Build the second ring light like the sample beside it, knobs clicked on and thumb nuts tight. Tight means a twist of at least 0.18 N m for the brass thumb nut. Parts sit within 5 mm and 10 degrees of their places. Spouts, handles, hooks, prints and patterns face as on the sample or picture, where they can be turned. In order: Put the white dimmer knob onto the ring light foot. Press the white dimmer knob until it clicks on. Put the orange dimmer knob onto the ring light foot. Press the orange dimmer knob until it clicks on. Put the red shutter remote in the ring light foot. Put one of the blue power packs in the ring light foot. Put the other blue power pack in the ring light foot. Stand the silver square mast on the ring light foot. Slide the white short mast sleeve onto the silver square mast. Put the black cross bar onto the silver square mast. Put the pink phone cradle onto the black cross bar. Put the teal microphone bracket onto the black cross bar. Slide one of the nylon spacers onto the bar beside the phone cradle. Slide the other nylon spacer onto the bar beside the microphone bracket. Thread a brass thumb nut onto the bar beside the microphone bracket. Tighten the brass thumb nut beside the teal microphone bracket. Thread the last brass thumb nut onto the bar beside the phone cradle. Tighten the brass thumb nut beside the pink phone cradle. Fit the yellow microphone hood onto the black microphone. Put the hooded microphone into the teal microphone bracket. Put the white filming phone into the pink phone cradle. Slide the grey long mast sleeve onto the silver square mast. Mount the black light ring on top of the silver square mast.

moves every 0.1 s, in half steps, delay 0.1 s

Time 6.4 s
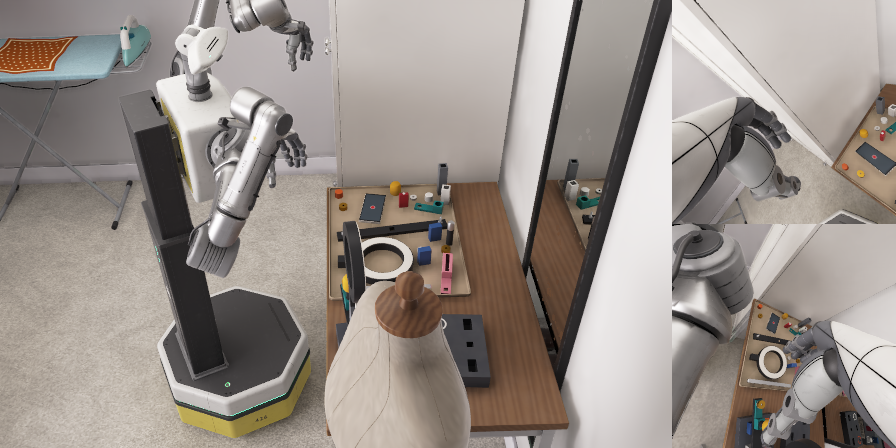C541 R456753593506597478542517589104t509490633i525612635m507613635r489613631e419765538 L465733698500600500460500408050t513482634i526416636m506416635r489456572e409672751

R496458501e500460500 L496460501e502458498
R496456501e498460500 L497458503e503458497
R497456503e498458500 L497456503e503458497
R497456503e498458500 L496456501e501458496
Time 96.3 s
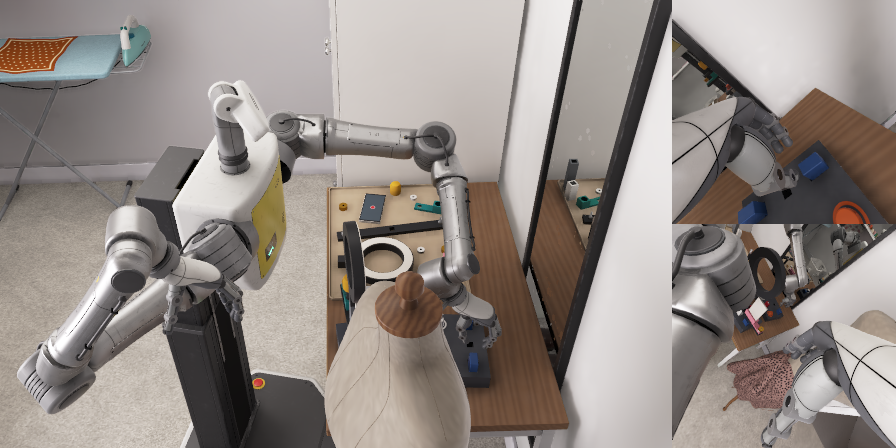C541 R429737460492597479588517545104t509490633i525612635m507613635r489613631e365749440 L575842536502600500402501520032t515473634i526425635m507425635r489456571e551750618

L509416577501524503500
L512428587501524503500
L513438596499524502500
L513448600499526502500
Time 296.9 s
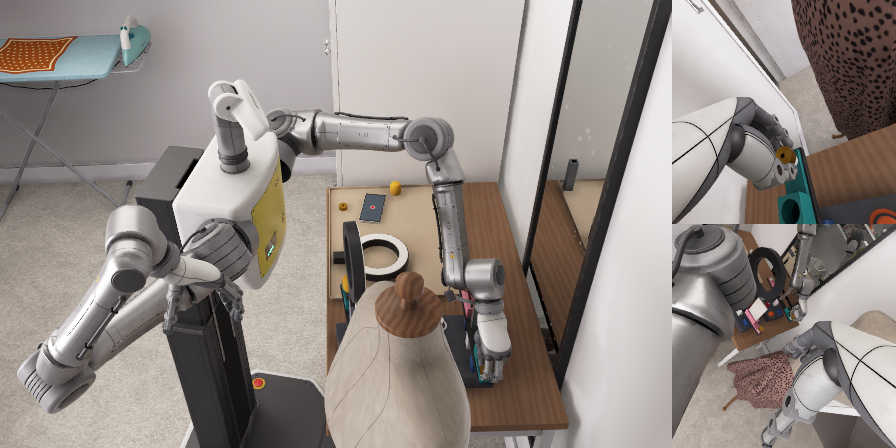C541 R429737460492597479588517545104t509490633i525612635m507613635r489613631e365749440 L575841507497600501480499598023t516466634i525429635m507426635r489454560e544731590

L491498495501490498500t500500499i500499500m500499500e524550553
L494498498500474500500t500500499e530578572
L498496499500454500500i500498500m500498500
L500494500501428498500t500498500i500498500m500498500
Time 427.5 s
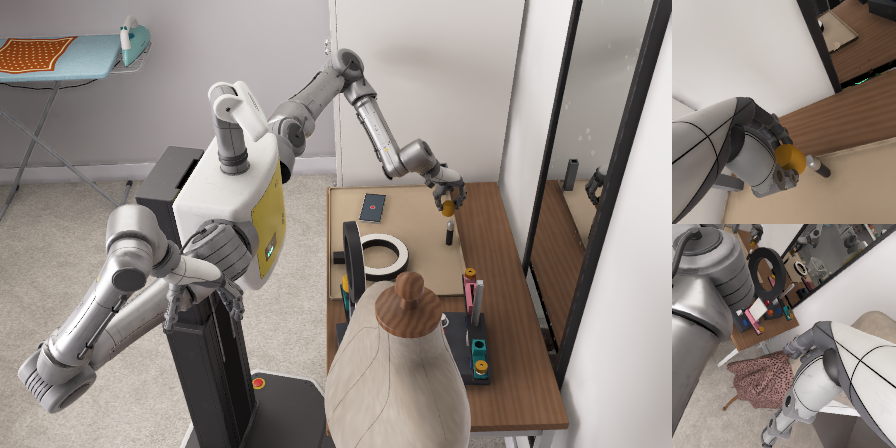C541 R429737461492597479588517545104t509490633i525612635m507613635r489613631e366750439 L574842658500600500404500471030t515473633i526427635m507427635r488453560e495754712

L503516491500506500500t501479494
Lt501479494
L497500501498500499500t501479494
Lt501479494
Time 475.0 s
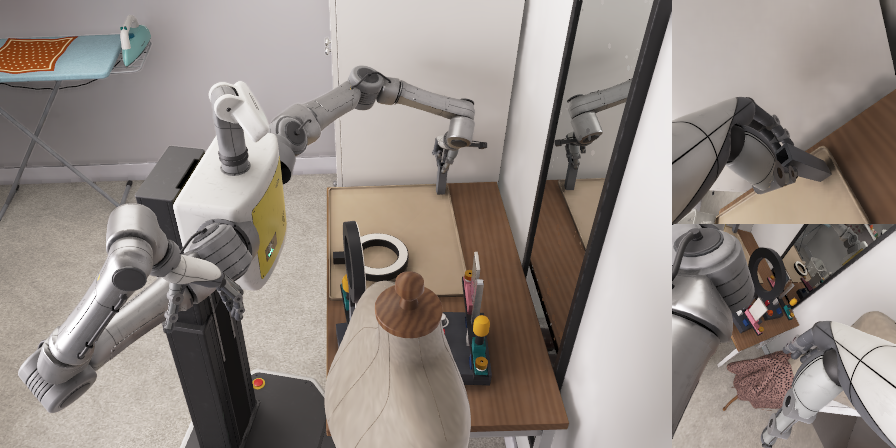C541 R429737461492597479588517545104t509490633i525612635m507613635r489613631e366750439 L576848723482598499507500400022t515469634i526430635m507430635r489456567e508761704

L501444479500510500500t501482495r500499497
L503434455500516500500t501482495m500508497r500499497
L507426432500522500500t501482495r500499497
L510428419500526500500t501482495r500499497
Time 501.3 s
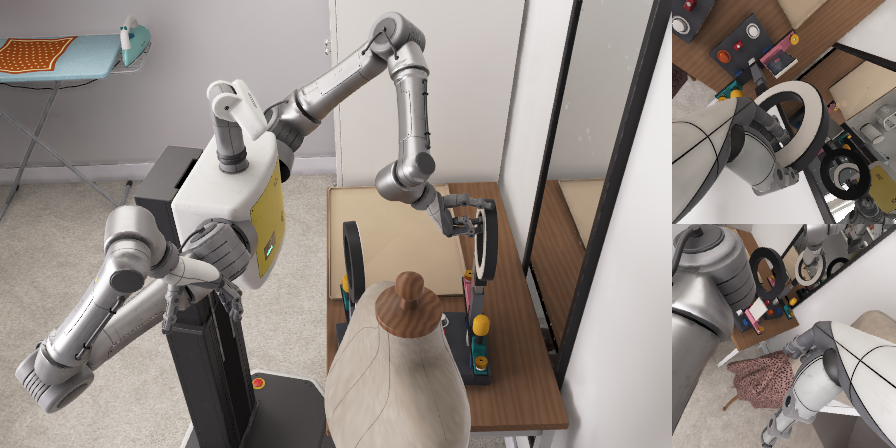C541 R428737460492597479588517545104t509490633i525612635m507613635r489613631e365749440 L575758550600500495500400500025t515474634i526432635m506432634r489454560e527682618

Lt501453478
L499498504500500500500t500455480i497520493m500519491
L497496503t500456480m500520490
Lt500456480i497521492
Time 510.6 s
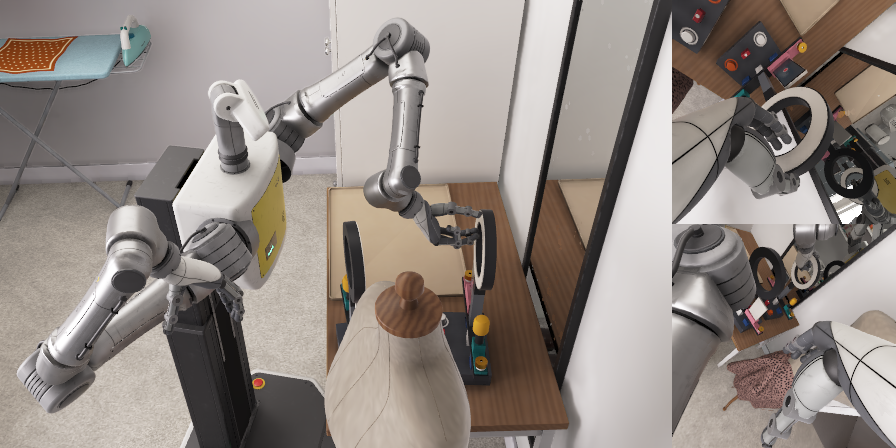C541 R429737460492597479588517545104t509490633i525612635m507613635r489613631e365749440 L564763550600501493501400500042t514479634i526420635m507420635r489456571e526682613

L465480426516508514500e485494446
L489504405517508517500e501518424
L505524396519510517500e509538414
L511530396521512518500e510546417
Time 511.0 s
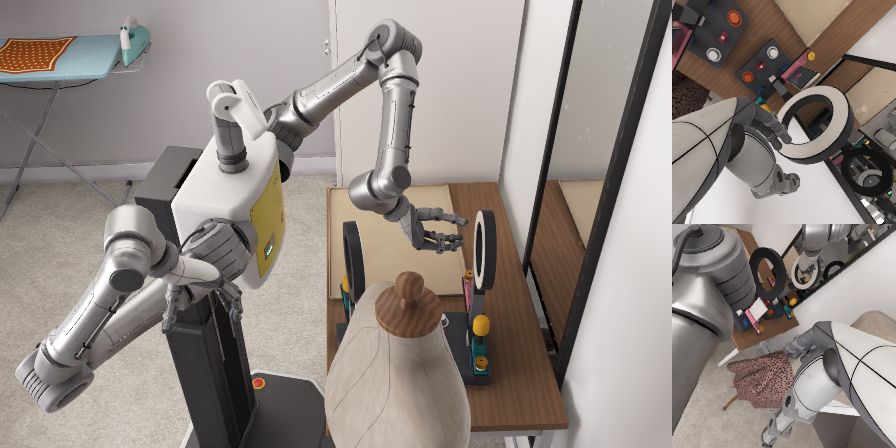C541 R428737460492597479588517545104t509490633i525612635m507613635r489613631e365749440 L558761533598513488511401488042t514479634i526420635m507420635r489456571e525684599

L512540405521512520500
L515550416521514520500
L520568431522514521500
L528582446522514521500
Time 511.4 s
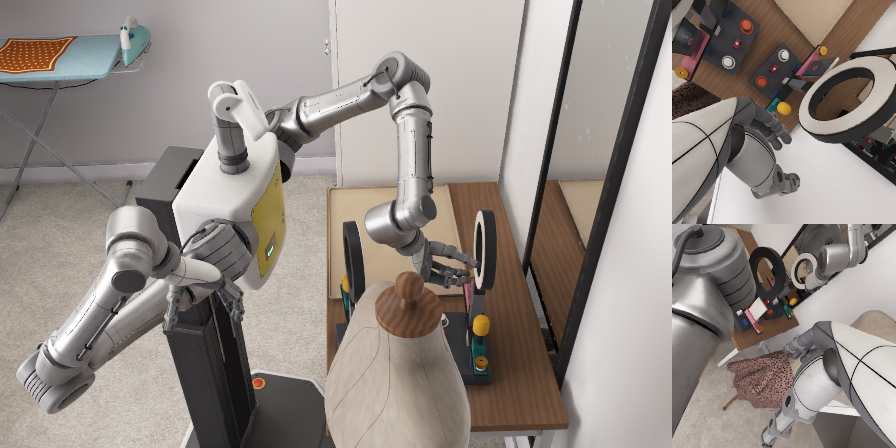C541 R429737460492597479588517545104t509490633i525612635m507613635r489613631e365749440 L561771513594530484524407471042t514479634i526420635m507420635r489456571e528697583

L532594465522514521500
L534598482522514521500
L535602497521514518500
L533602508521512518500
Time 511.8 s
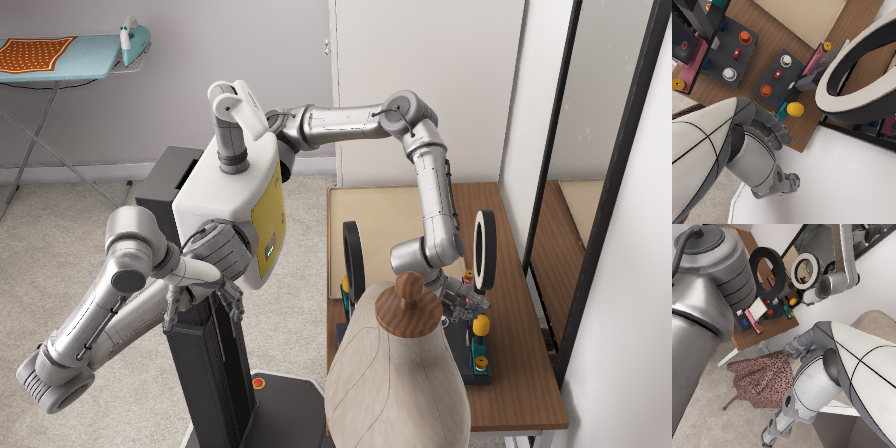C541 R429737460492597479588517545104t509490633i525612635m507613635r489613631e365749440 L568792506587547482534419453042t514479634i526420635m507420635r489456571e532715575

L532602511519512517500
L530600511517510517500
L526592509514508514500
L518578509511508510500
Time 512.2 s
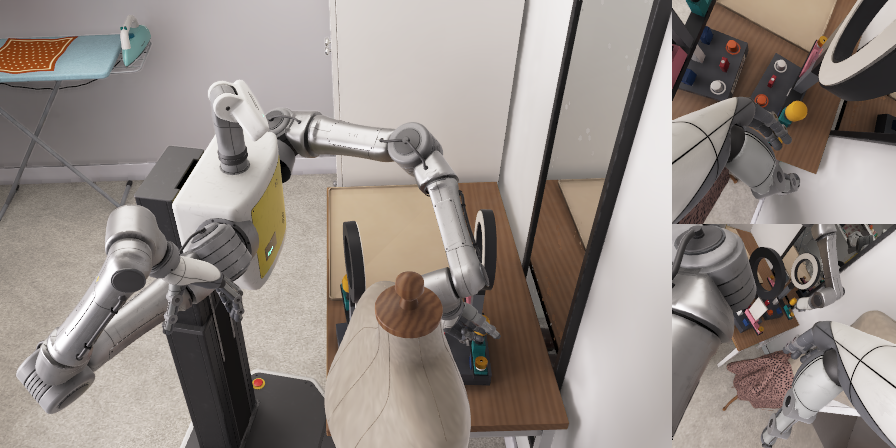C541 R429737460492597479588517545104t509490633i525612635m507613635r489613631e365749440 L575814507578560484540431440042t514479634i526420635m507420635r489456571e535733572

L509556505507506505500
L502532505504502501500
L499514504
hold
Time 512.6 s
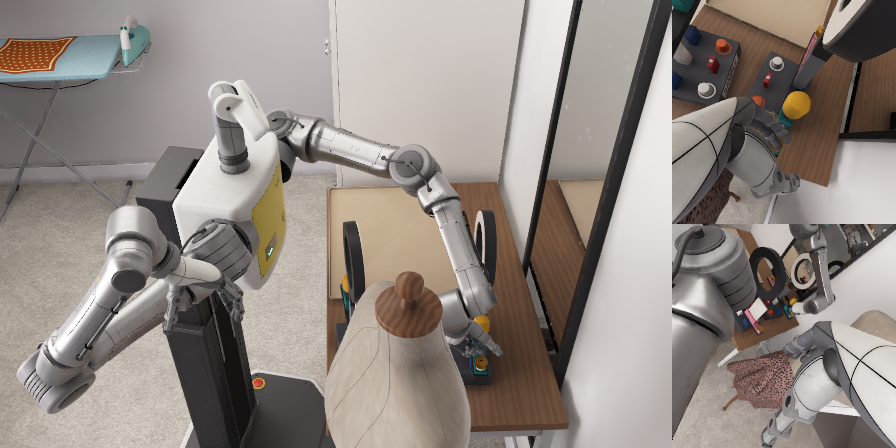C541 R429737460492597479588517545104t509490633i525612635m507613635r489613631e365749440 L577825508575564484541436435042t514479634i526420635m507420635r489456571e535740570

hold
hold
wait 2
L499496502
hold
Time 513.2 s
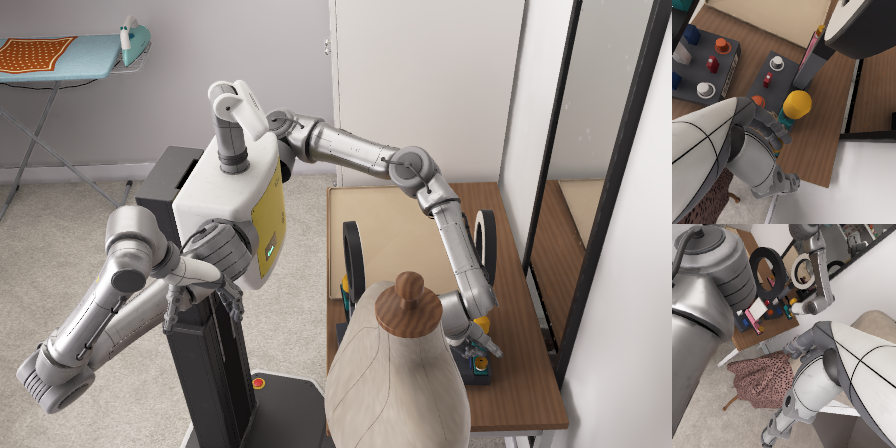C541 R429737460492597479588517545104t509490633i525612635m507613635r489613631e365749440 L577825508576564484541436435042t514479634i526420635m507420635r489456571e535740570

hold
hold
L496506505
L494516504
L496520505
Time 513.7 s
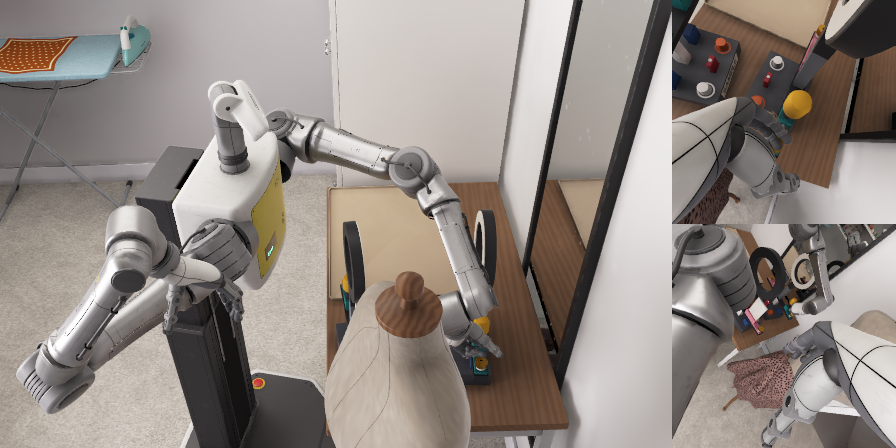C541 R429737460492597479588517545104t509490633i525612635m507613635r489613631e365749440 L577827508576564484541436435042t514479634i526420635m507420635r489456571e535741570

L497518503
L497514503
L497512503
L497512503
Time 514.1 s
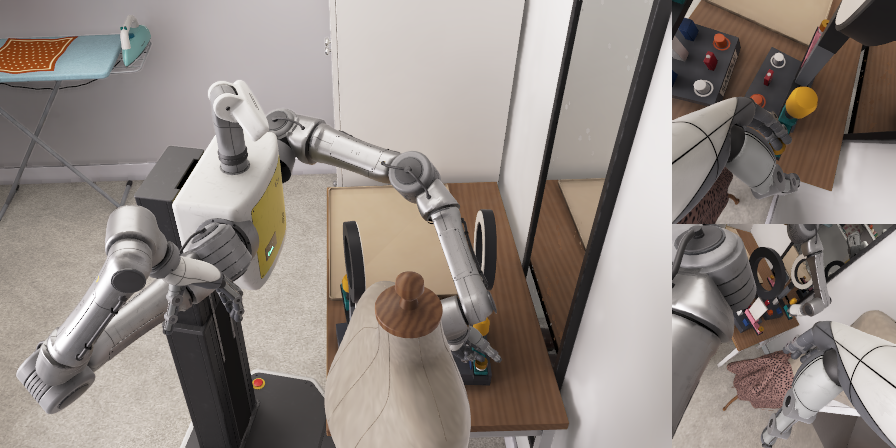C541 R429737460492597479588517545104t509490633i525612635m507613635r489613631e365749440 L576830508576564485541436435042t514479634i526420635m507420635r489456571e535744569

L497512503
L499510502
L499510502
L499508504
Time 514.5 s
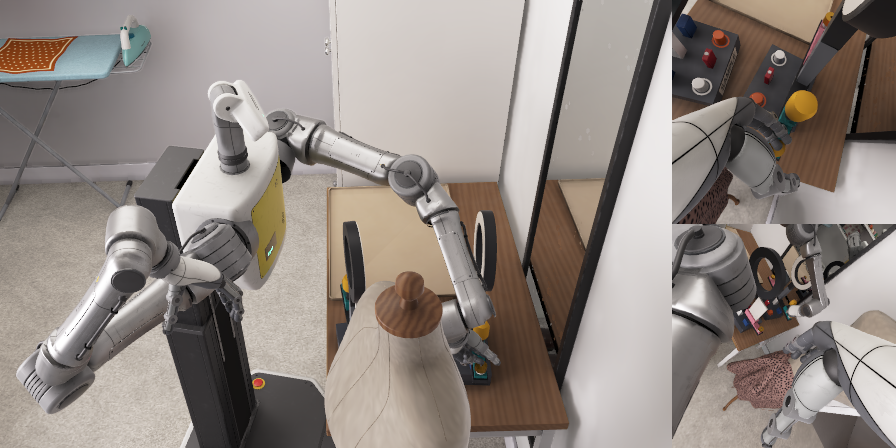C541 R429737460492597479588517545104t509490633i525612635m507613635r489613631e365749440 L576833508575564484541436435042t514479634i526420635m507421635r489456571e534746569

L499504504
hold
L499496504m500497501
L499494504
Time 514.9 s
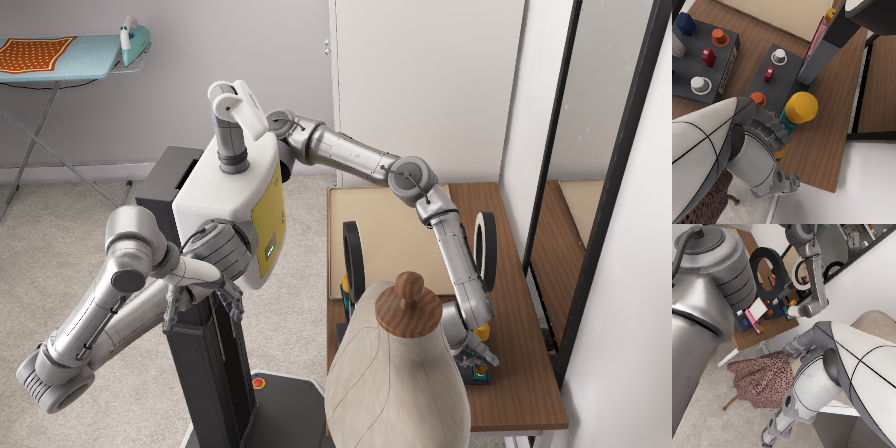C541 R429737460492597479588517545104t509490633i525612635m507613635r489613631e365749440 L576833508575564484541436435041t514479634i526420635m507422635r489456571e534746569

L499494504m500496501
L499494504
L499494502
L499494502m500496501
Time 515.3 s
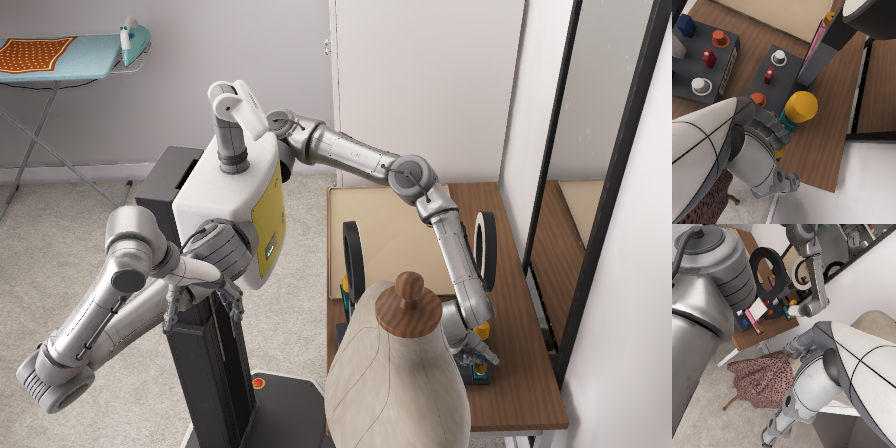C541 R429737460492597479588517545104t509490633i525612635m507613635r489613631e365749440 L576832508575564484541436435042t514479634i526420635m507420635r489456571e535745569

hold
L499494504
L499494504
L499494504
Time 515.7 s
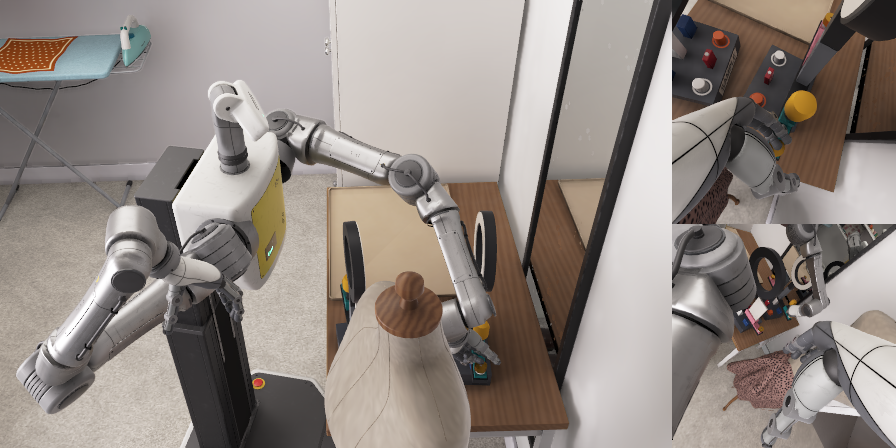C541 R429737460492597479588517545104t509490633i525612635m507613635r489613631e365749440 L576832508576564484541436435043t514479634i526420635m507419636r489456571e535745569

L497492503m500499500
L497484501
L499474502m500501500
L499466502
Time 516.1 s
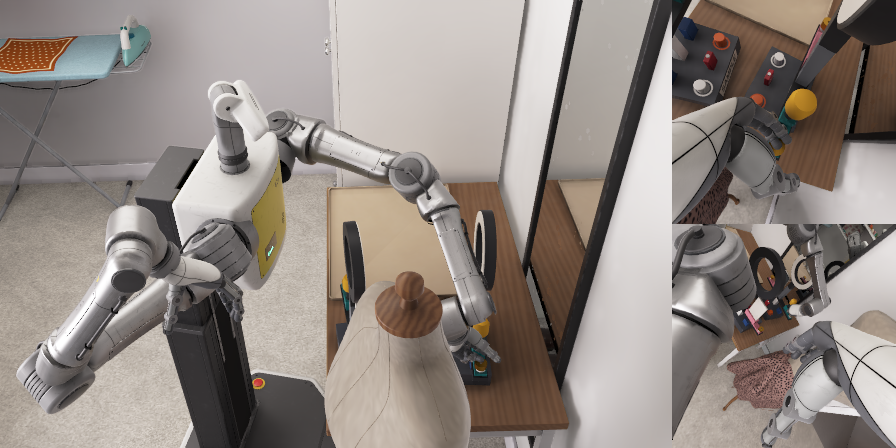C541 R429737460492597479588517545104t509490633i525612635m507613635r489613631e365749440 L576829508576564484541436435043t514479634i526420635m507418636r489456571e535743569

L497462503m500502500
L497466503
L499472504
L499484502
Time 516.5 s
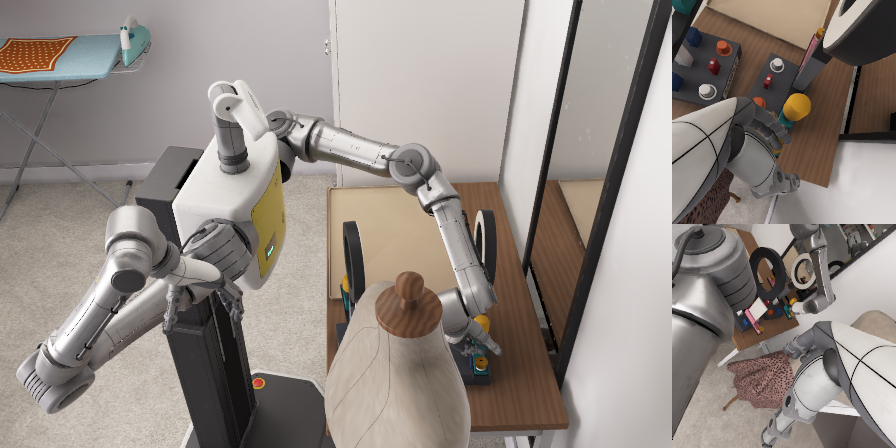C541 R429737460492597479588517545104t509490633i525612635m507613635r489613631e365749440 L576822508575564484541436435042t514478634i526420635m507420636r489456571e535738571

L499494502
hold
hold
hold
L495490502
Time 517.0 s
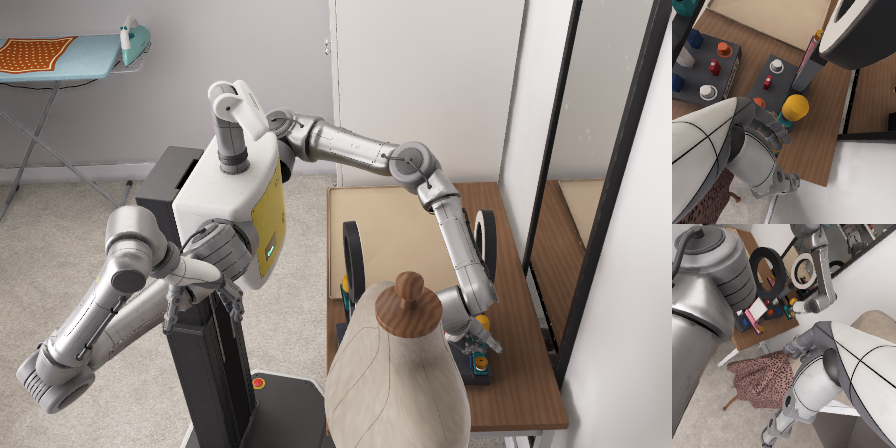C541 R429737460492597479588517545104t509490633i525612635m507613635r489613631e365749440 L576822508575564484541436435042t514478634i526420635m507420636r489456571e535738571

L489482502
L475468504
L461456508
L443448512
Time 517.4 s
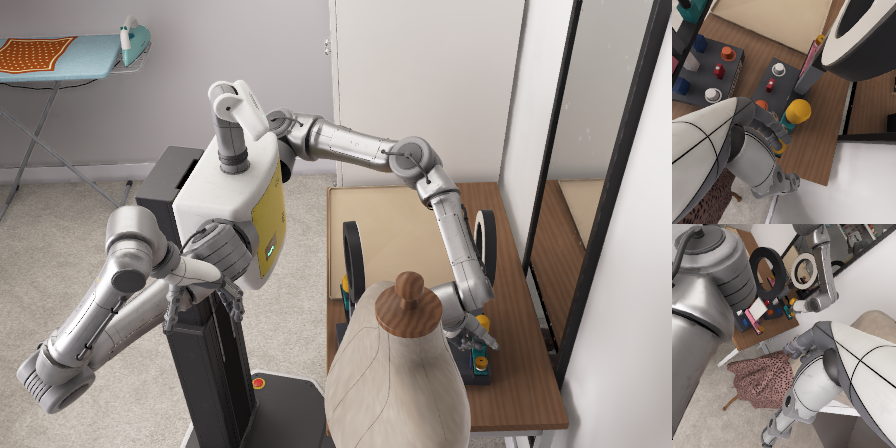C541 R429737460492597479588517545104t509490633i525612635m507613635r489613631e365749440 L572816508576564484541436435042t514478634i526420635m507420636r489456571e535732572

L431448514
L430462513e489456500
L439476510e488466498
L455484507
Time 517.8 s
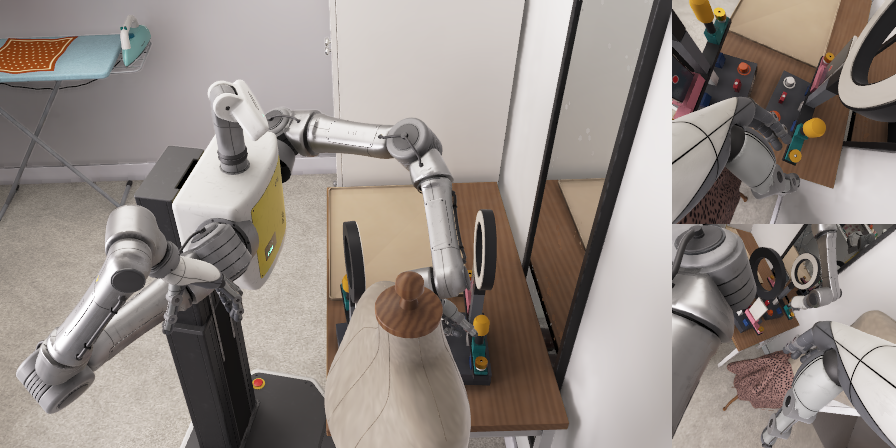C541 R428737460492597479588517545104t509490633i525612635m507613635r489613631e365749440 L558808510576563484540435435042t514478634i526420635m507420636r489456571e534722573

L473488505
L488494504
hold
L499498504
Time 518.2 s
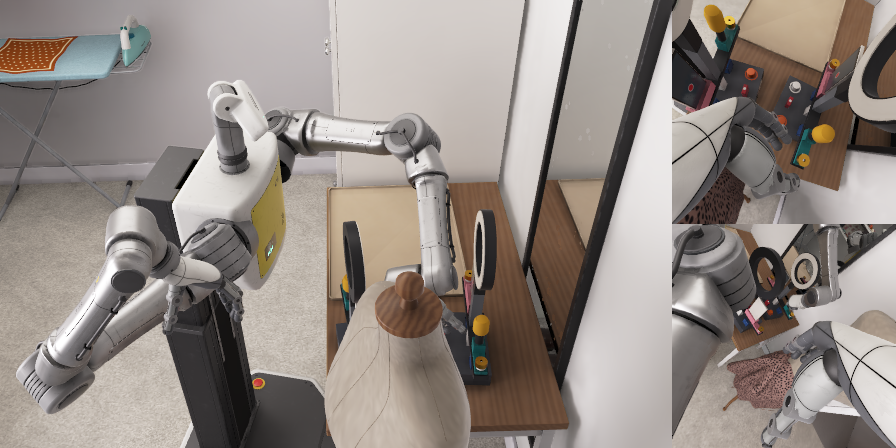C541 R429737460492597479588517545104t509490633i525612635m507613635r489613631e365749440 L555807511576564484541436435042t514478634i526420635m507420636r489456571e533721573

hold
hold
hold
hold
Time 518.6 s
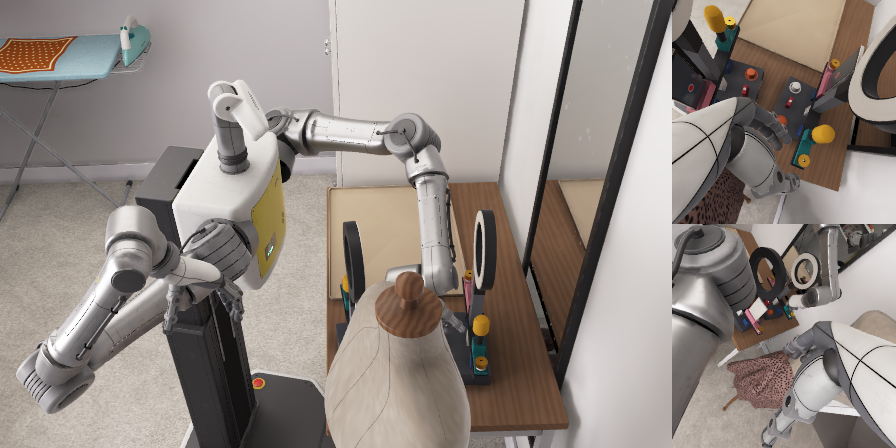C541 R429737460492597479588517545104t509490633i525612635m507613635r489613631e365749440 L555807511576564484541436435042t514478634i526420635m507420636r489456571e533721573

hold
hold
hold
hold
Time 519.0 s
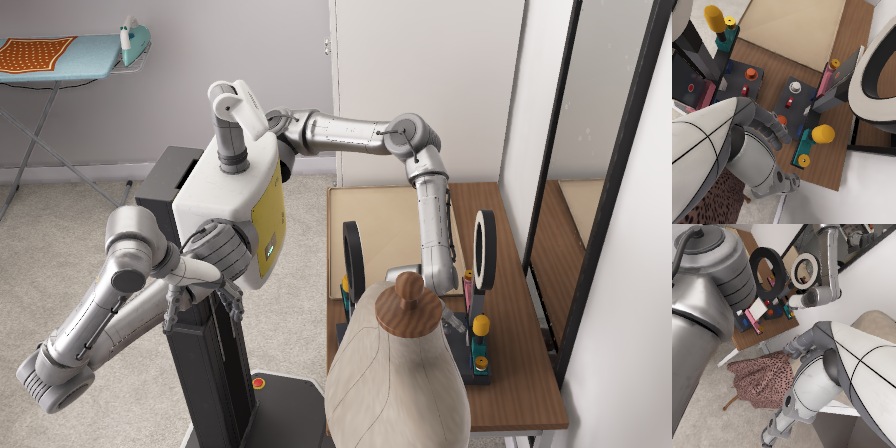C541 R429737460492597479588517545104t509490633i525612635m507613635r489613631e365749440 L555807511576564484541436435042t514478634i526420635m507420636r489456571e533721573

done
